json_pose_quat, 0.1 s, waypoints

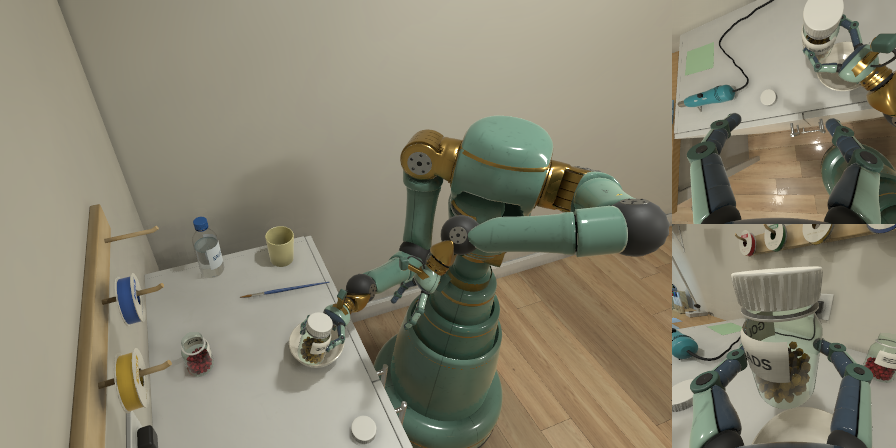R 500 -230 121, 98 -15 12, -16 -98 12, 47, tips 0 -30 96, 0 28 96. L 439 -88 212, 54 -35 -76, -78 -54 -30, 68, tips 0 39 96, 0 -39 97. Camera 932 6 842, -69 -31 -66, -42 91 1
{"right": {"position": [0.500, -0.230, 0.121], "rotation": [0.101, 0.665, -0.011, 0.740], "gripper": 0.047, "thumb": [0.000, -0.030, 0.096], "index": [0.000, 0.028, 0.096]}, "left": {"position": [0.439, -0.088, 0.212], "rotation": [0.016, 0.808, -0.478, 0.343], "gripper": 0.068, "thumb": [0.000, 0.039, 0.096], "index": [0.000, -0.039, 0.097]}}

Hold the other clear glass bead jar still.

{"right": {"position": [0.507, -0.139, 0.099], "rotation": [0.042, 0.641, 0.082, 0.762], "gripper": 0.032, "thumb": [0.000, 0.007, 0.080], "index": [0.000, -0.019, 0.067]}, "left": {"position": [0.468, -0.108, 0.195], "rotation": [-0.039, 0.706, -0.668, 0.232], "thumb": [0.000, 0.040, 0.096]}}
